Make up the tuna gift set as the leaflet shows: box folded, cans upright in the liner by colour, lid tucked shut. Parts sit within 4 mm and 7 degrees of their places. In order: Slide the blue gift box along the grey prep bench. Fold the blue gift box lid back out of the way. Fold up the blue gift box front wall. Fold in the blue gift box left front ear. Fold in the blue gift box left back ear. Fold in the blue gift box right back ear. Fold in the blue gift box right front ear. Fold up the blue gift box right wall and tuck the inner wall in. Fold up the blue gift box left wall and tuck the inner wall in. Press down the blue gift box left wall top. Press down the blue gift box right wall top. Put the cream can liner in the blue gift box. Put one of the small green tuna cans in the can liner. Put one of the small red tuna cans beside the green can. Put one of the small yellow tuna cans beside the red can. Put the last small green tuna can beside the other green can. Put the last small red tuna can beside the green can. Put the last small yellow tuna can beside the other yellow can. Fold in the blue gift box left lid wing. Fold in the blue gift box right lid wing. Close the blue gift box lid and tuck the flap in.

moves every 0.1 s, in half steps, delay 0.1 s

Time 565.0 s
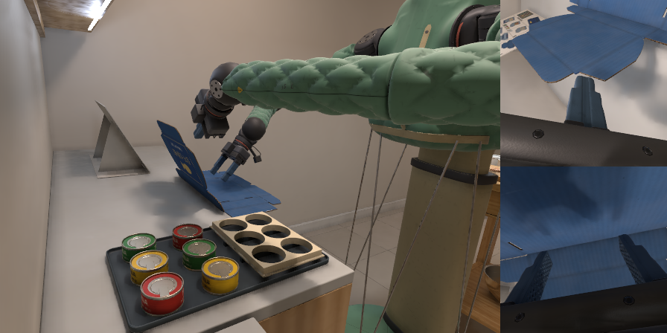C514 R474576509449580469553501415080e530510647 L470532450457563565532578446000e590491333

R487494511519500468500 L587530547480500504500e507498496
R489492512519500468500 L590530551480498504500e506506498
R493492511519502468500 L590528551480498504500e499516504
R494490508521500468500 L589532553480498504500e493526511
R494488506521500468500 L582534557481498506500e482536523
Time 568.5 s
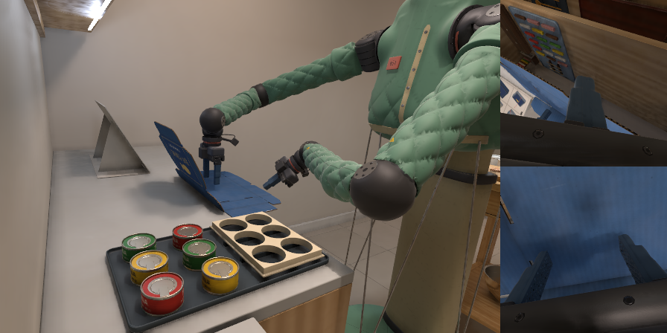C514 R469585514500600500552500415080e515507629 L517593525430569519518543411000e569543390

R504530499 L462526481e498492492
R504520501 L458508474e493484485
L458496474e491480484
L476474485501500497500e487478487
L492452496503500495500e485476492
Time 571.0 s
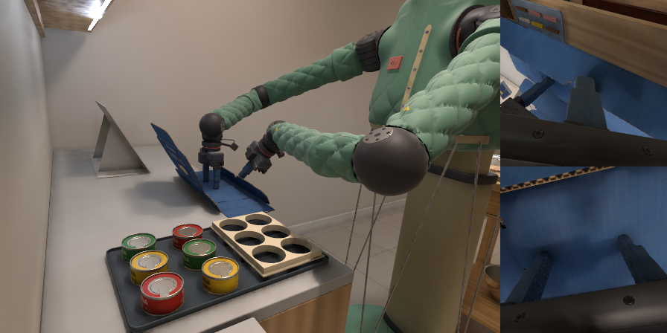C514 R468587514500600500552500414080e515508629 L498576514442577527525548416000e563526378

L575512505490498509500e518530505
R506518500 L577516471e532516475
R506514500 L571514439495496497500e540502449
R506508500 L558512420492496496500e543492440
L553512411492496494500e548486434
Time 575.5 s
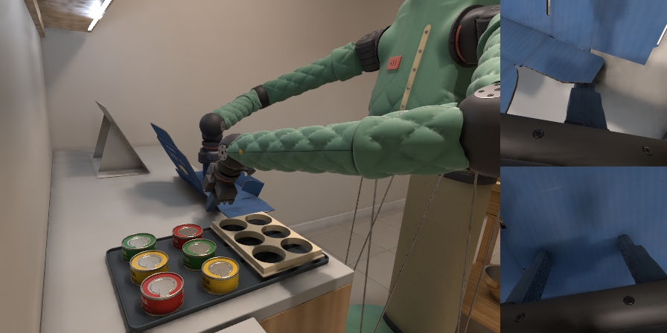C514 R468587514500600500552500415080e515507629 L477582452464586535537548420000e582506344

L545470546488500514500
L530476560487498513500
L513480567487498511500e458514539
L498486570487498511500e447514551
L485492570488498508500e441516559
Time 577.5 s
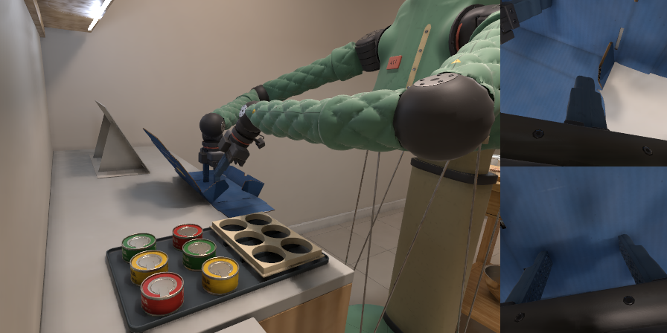C514 R468587514500600500552500415080e515507629 L478565475452585520533539414000e568504356

hold
hold
hold
L511494503491528497540
R503504503 L523492505479554492540
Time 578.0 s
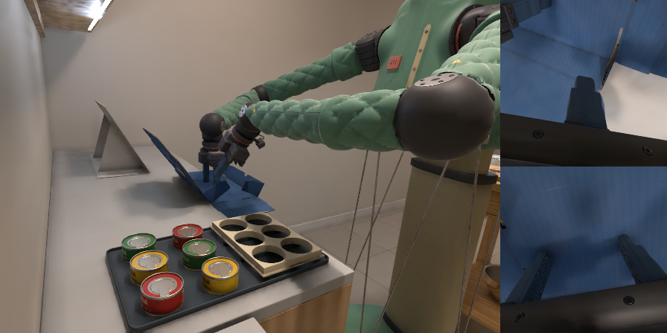C514 R468587514500600500552500415080e515507629 L478565475454586521526536411000e567503355

R496482514 L525488506472564490540e462430506
R487458530 L527490506471566488540e457430516
R470446550500502500500 L527488506471566488540e458434520
R460454566 L528488503471564488538e460444526
R453458574 L528490501471562488500e461452529
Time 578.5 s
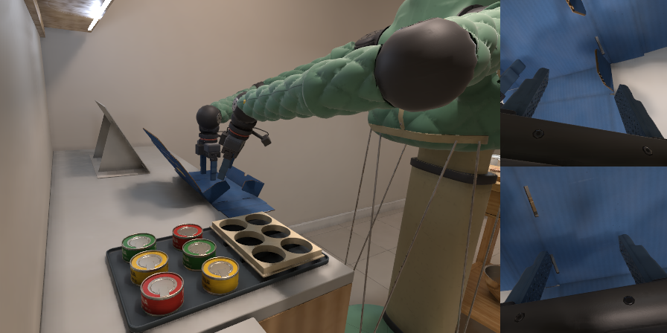C514 R462579524500600500551500414080e517501636 L485563477475595518471511405097e558485358

R452458572501502502500 L525490500472562490500e461452534
R450460573 L525490500472564490500
R450462571500502500500 L525490498471564488500
R440466560498502501500e498480507 L523500501473562488500
R424474546497502503500e489486493 L520510502475556489500
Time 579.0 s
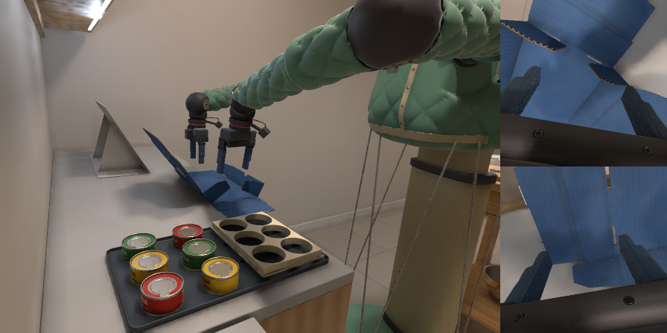C514 R445568545499600499550499413080e521493645 L491562477492600500419494441097e549472366

R415490515494500506500e475504468 L510530505484534495500
R408502490492500507500e467516452 L502544506493512498500
R404506477490500508500e461520439 L503546501
R410506477490500508500 L502532499
R447502486 L504514499
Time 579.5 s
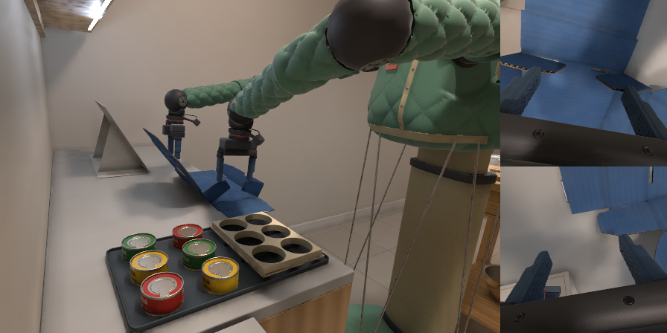C514 R422570543495600491550495413080e515494636 L491570478494600496414493450096e545474372

L506514500
R500498500
hold
L507514502500500500460
L507520502501500502460
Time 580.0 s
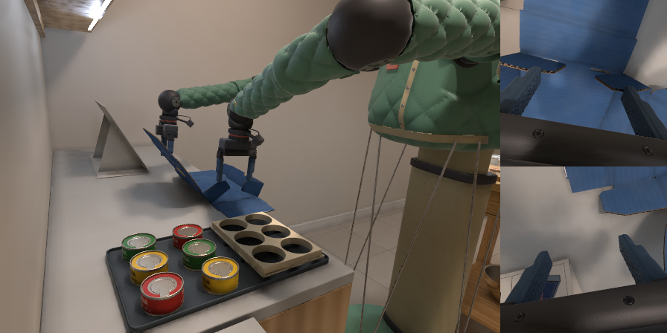C514 R420570543494599491550495413080e514495635 L491571478494600496414493450085e545474372

R503502497 L508526504501500502460
R510526499 L506522504501500502481
R517552501499500503500 L508518504499500503500
R528554508497500505500
R539536517496500508500
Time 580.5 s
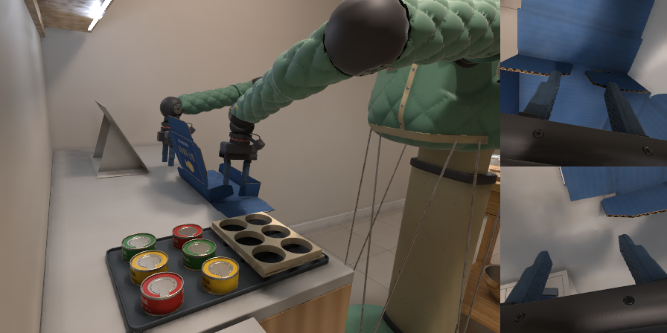C514 R423579543493599490550495414080e516499636 L492574479492600495414491451053e545476373

R554510522492500513500 L507514502502500499500
R563490519489500518500
R571484506489500518500e540490552
R571488485491500518500
R566492464492498515500
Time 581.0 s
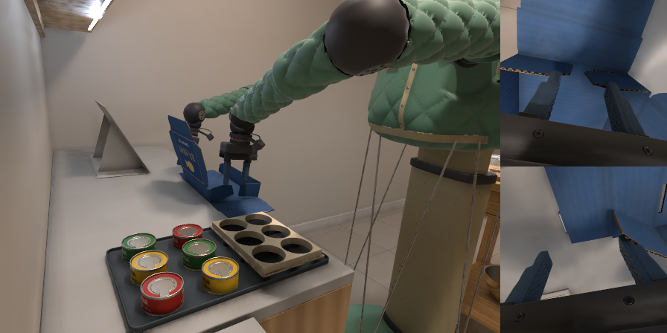C514 R439579545478596482550495414080e528497652 L491574479492600495413491451053e545476373

R559498447493498511500
R542500436494500508500
R527506428497500505500
R506510427497500505500
R488512432e463526445
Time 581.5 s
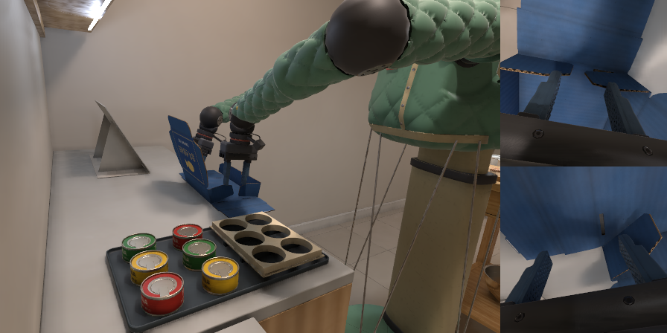C514 R448581527470593478551495414080e527503648 L491574479492600495413491451053e545476373

R488506458e472516461
R496496489
R510480530
R515460558501500497500
R512436561
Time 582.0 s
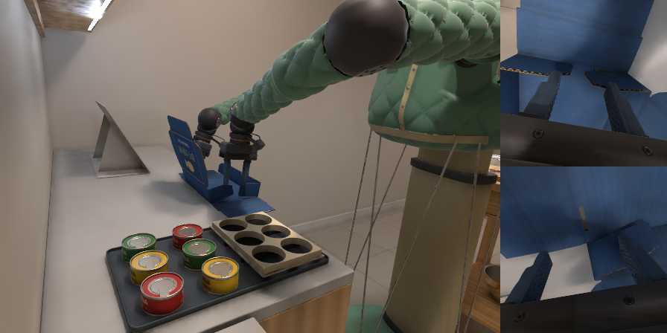C514 R447578530471593478551495414080e527500649 L491574479492600495413491451053e545476373

R509424547
R525444557499500503500
R548474575497500505500
R560494588496500508500
R563498591496500508500e571452569
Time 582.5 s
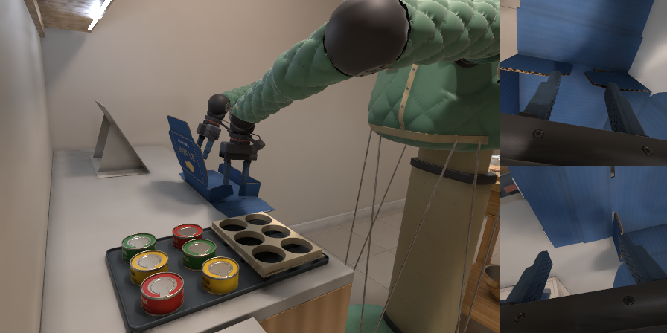C514 R456567548468592476551496414080e541489666 L491574479492600495413491451053e545476373

R563500589496500508500
R561504585496500508500
R556518576496500506500
R543534562496500506500
R520552529
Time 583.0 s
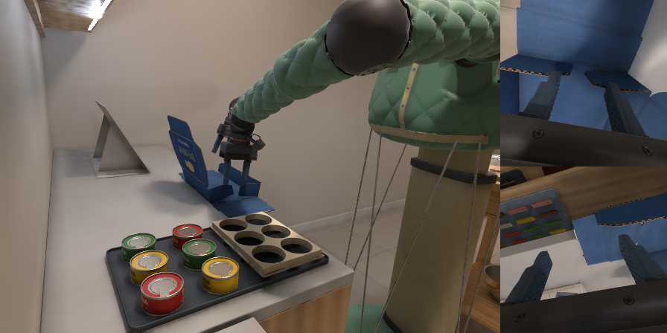C514 R471573571462588473551496414080e560476681 L491574479492600495413491451053e545476373

R499560498502500499500
R474540471504500494500
R457510457506500487500
R456494443510500484500
R470494434511500482500e425546438
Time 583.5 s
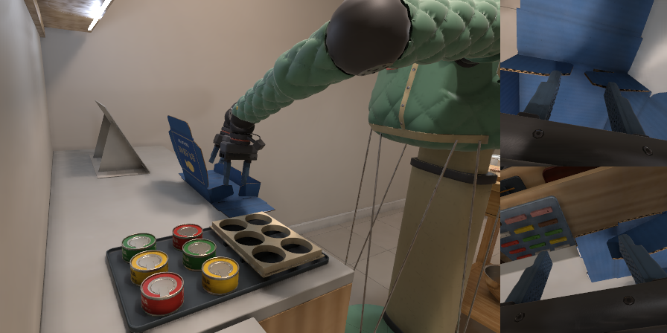C514 R463580561470593477551495414080e550486673 L491574479492600495413491451053e545476373

R492498429512500479500e426540436
R509498425514500479500
R530500431515500476500
R547502438515500476500
R564504456513500477500
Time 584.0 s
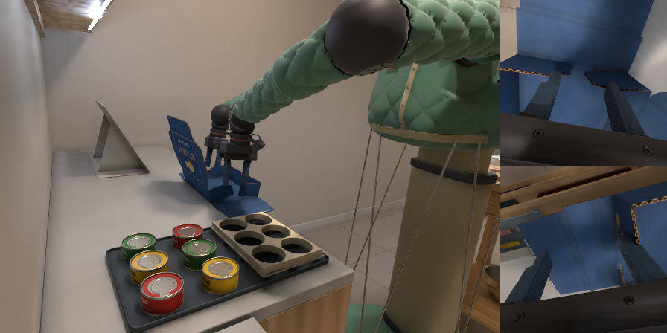C514 R469581544491599490550495414080e534495658 L491574479492600495413491451053e545476373

R571504473512500479500
R551502488508500487500
R514496498501500496500
R472482511494500508500
R443466519490500520500
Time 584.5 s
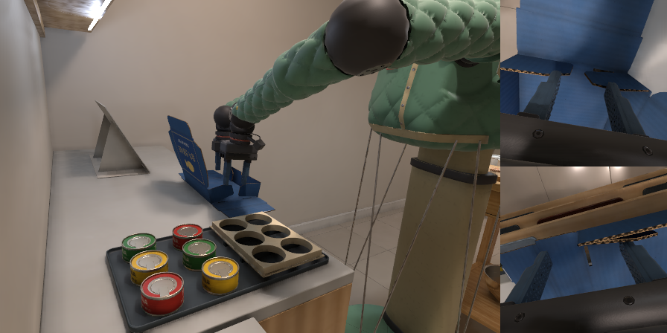C514 R474581542497600492550495414080e532497656 L491574479492600495413491451053e545476373

R448440521489500518500e509470520
R470424518492500513500
R488444508
R499476503
hold
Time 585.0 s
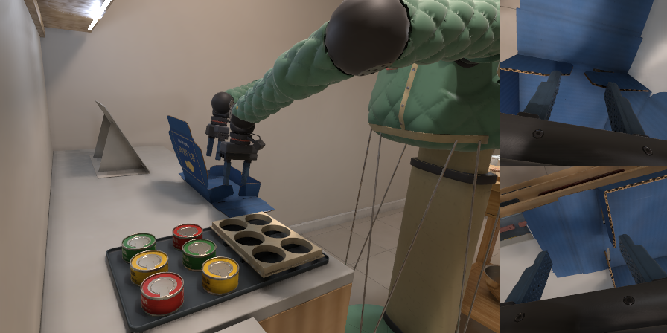C514 R466568546487598486551495414080e535490661 L491574479492600495413491451053e545476373

hold
hold
hold
R503498497
hold
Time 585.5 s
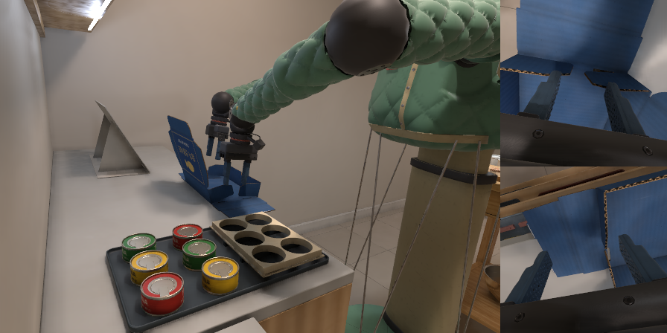C514 R466568546487598487551495414080e535490661 L491574479492600495413491451053e545476373

hold
hold
R509506520490500516462 L508514499502498499485
R514514544481500533500 L508516499
R519516559480500540500 L508518504501500497500
R521514556477500539500 L504512505501500497500
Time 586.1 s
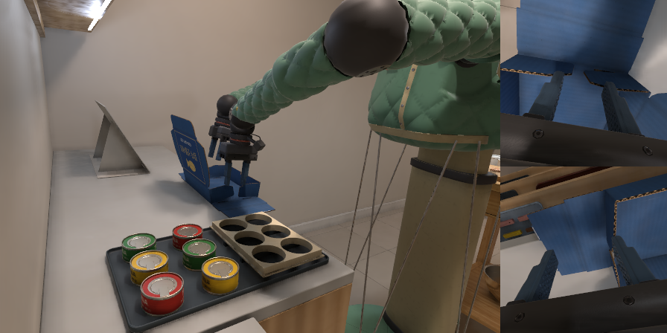C514 R468571552472593478551496414044e547486671 L492575479492600495414491451036e545477373

R519514553477500539500 L503512503
R519514553479500538500 L505514503503498497500
R517516547481498533500 L505516503
R514518542482498529500 L505518503
R507526540483500526500 L503520503501498497500
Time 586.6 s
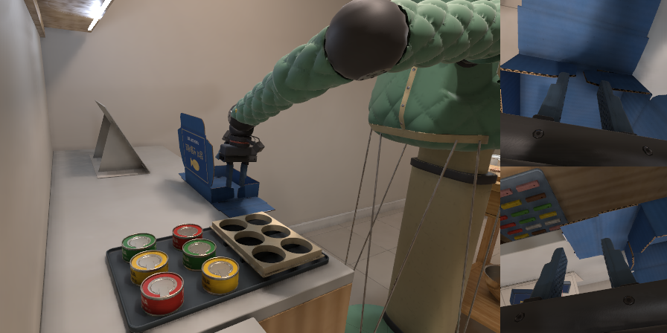C514 R472576567442572461553497415042e564478683 L492576480494600496414493450035e545478374

R491552537488500521500 L504522505
R476576529492498515500 L506524504503498497500e494516515
R462574506495500510500 Le495514512
R455560485 L506522500501500497500
R452548469
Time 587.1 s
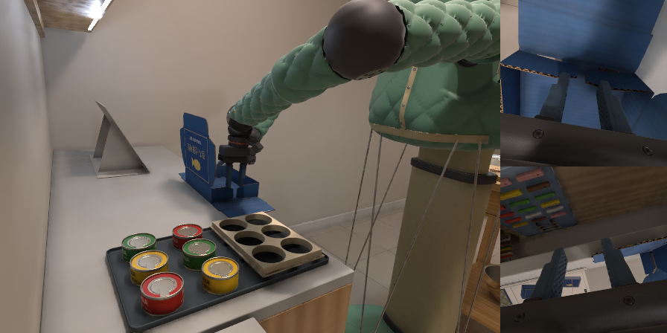C514 R466592572435561456554497416042e564490680 L491576481495600497414494450033e544478375

R458530469502500499500e459546465
R479490480e471508482 L510520497
R496448489500500500500e488474502
R508432487497496499500
R513432475492488496500
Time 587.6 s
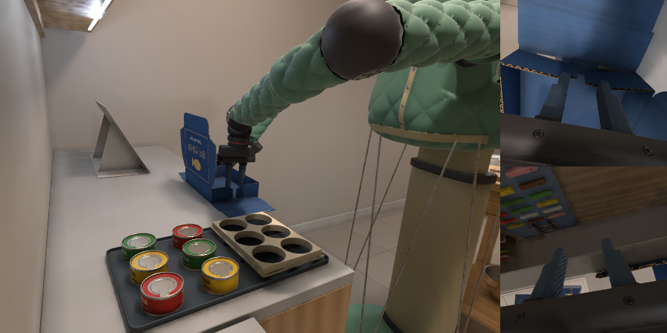C514 R459589566435562455555496416042e559489678 L491576481495600497414494450033e544478375

R519442460487480492500
R521452453484474490500
R519466456485478492500
R517474461487482494500e478488490
R520482464489486493500
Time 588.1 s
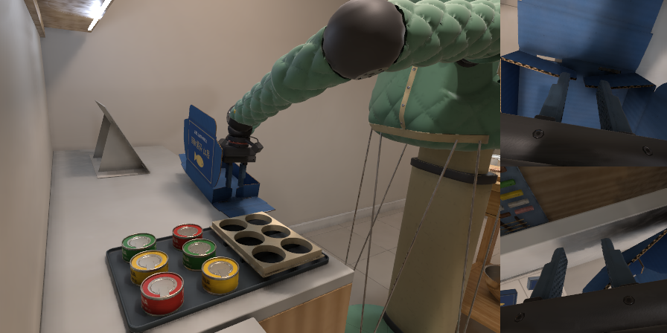C514 R463578556450559437568483429042e556481678 L491576481495600497414494450033e544478375

R522484463492488494500
R520484466497496499500
R522488465503502501500
R523492467505506503500
R517490474503506503500
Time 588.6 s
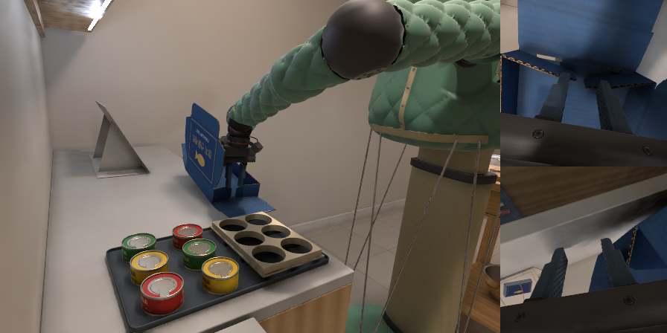C514 R467575549453558434570480432042e556483677 L491576481495600497414494450033e544478375

R511494484
R500502506502502499500
R483518539506502494500e491486499
R471530564513504487500e489482497
R470538575523510480500e480482492
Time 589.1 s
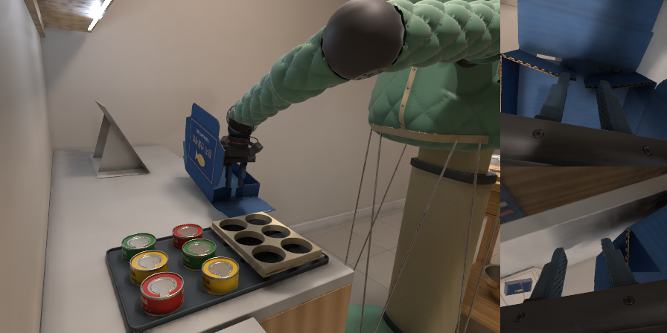C514 R465578555453564439567481428042e556482678 L491576481495600497414494450033e544478375

R478538574535516472500
R481524569541514465500
R479504553541508459500
R468482519537504452500
R456464489535502446500
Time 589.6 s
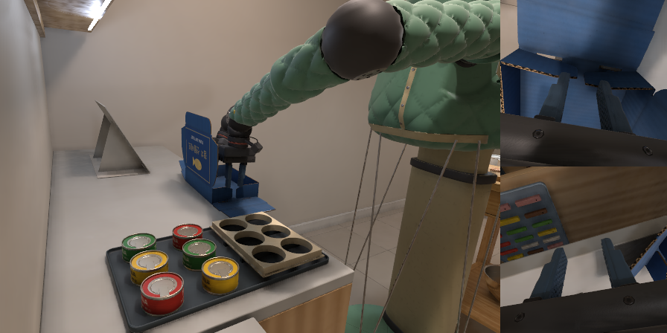C514 R458584570471589466556487418042e547479673 L491576482495600497414494450034e544478375

R449454472534500443500
R452452469529500448500
R472468478517500469500
hold
R504494501
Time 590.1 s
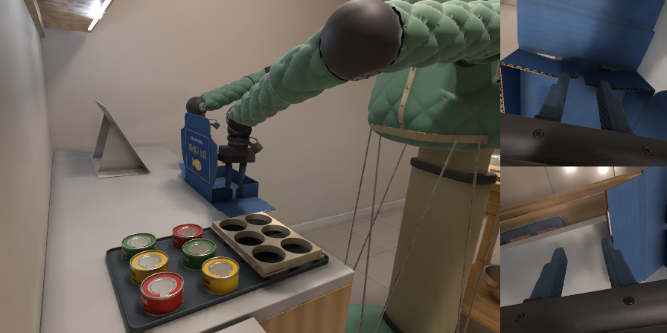C514 R448575565508599487550484415042e530481658 L491576482495600497414494450034e544478375

hold
hold
hold
R499498496
hold
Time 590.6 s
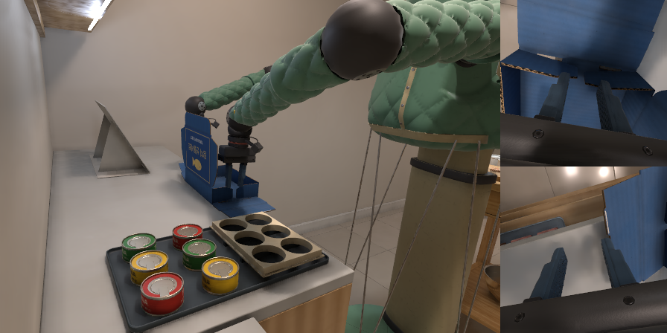C514 R448575565508599487550485415042e529482658 L491576481495600497414494450034e544478375

hold
R495508504
R490518508500498500500
R495526504e483512480
R504524492497498499500
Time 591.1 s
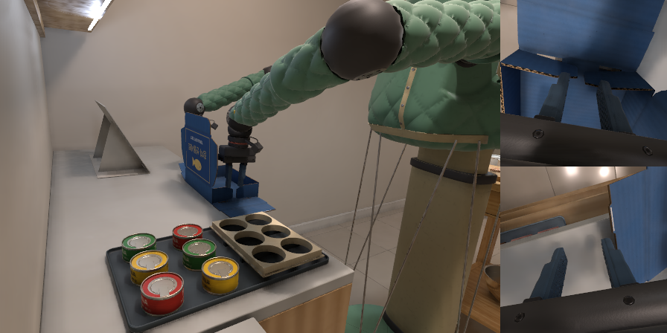C514 R446578566508599487550485415042e528483657 L491576481495600497414494450034e544478375

R514506479495500497500
R521484468495500497500
R524464463492500496500
R529454455489500493500
R531456448484500490500
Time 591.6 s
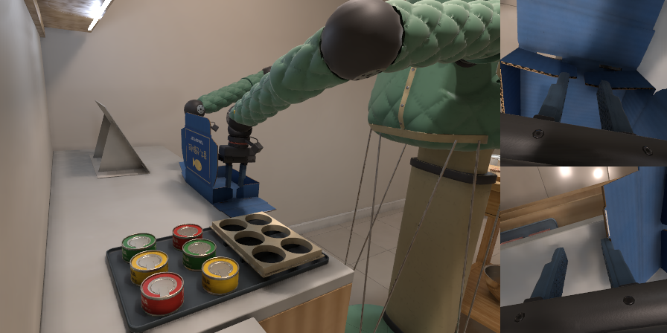C514 R450574559511597480550477416042e528482657 L491576481495600497414494450035e544478375

R536466442482498489500
R538474441484498490500
R538480441487500492500e486508483
R536484442e484506482
R531490448e480508477
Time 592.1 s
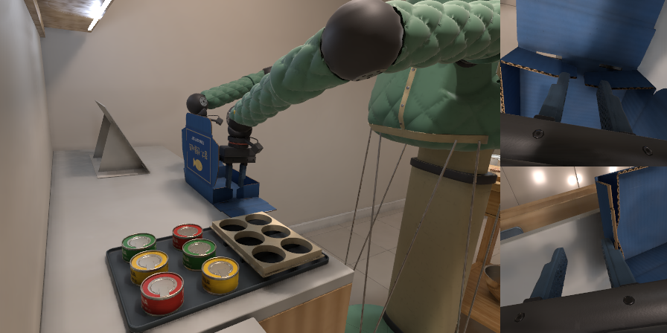C514 R458568545519593469548464420042e527483655 L491577481495600497414494450034e544478375

R529502453
R527514460
R524528465
R520538470
R514540479508500506500
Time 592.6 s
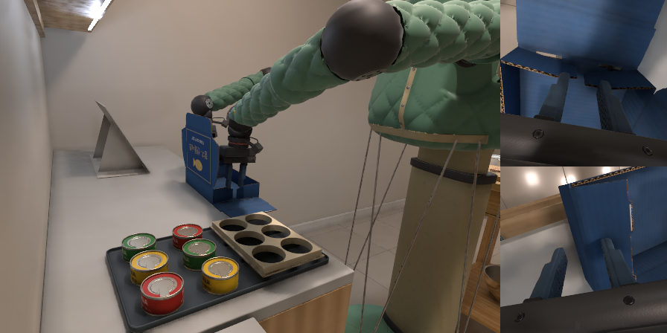C514 R465572534519593468548463420042e524486651 L491577481495600497414494450034e544478375

R506536487518500511500
R504534492526498515500
R500532500531500517500
R499522503532500519500e469500462
R499516504532500519500
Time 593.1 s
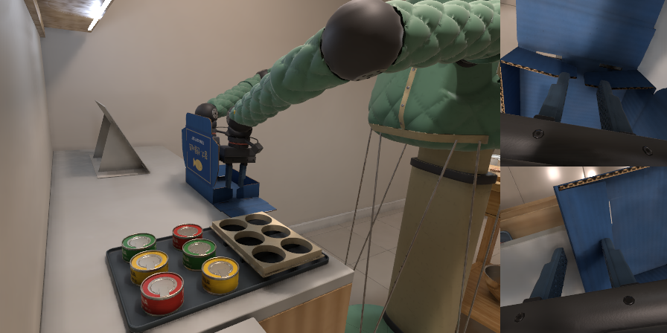C514 R466580532508599486551484415043e519488644 L491577481495600497414494450034e544478375

R497516509523500513500
R495522512513500508500
R495516512
hold
hold
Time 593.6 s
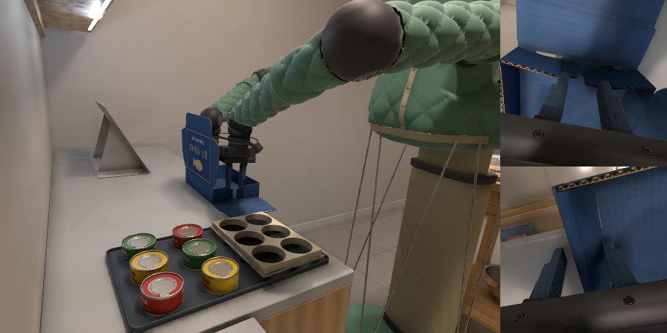C514 R465584534500600500552500414043e516488642 L491577481495600497414494450034e544478375

R499502504502500499465 L507488496
L513460494499496498500
L529450486499482504500
L548454478499466511500
L562470469498456513500
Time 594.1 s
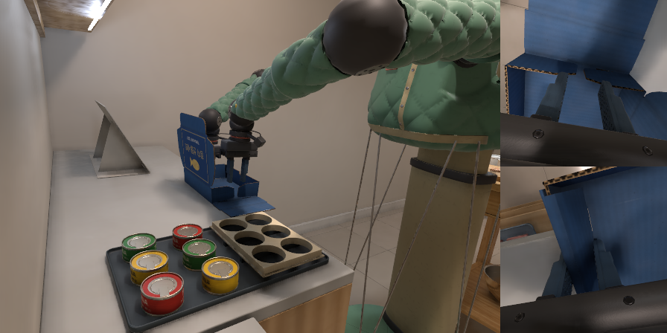C514 R464585534501600499552499414019e517488642 L495569479493600496419492442038e547475370

L569480465499452515500e526500464
R504506499 L570486464499450515500
R504512499 L565488466499452515500
R504518499501500502497 L542494480499470509500
R505524496500500500504 L515498493499490503500
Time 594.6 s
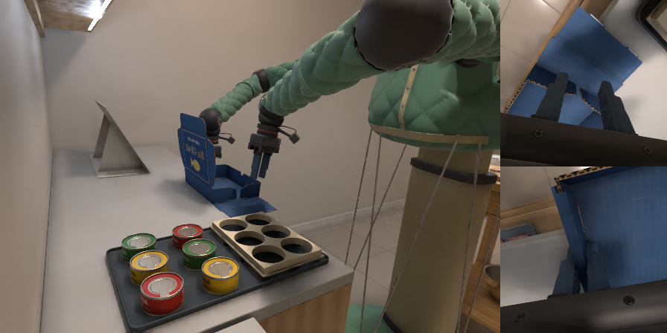C514 R464585534500600500551500414010e517488642 L512565471482598490452482414038e554476360

R506528498
R506534498
R506530498
hold
R506522498
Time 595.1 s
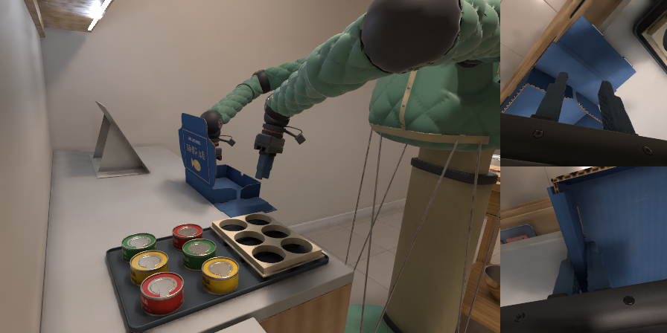C514 R465587534500600500551501414009e516489641 L512565471482598489453482414038e554476360

hold
hold
hold
L517508501504482518504
L530516503509462535500
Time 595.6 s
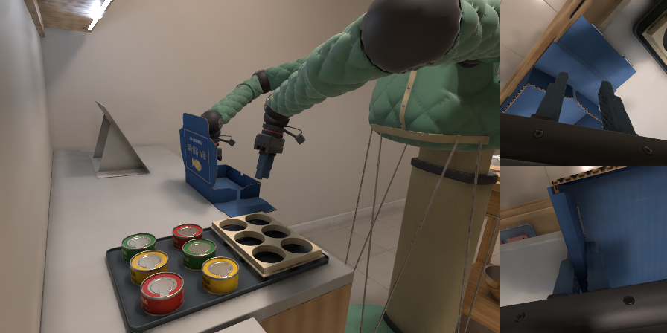C514 R465587534500600500551501414009e516489641 L513566471478597489459480411038e555477360

L539520502511456541500
L539520502510456543500
L537520503510458543500e517572507
L537518505510456543500e514576512
L539518502509456541500e514580518
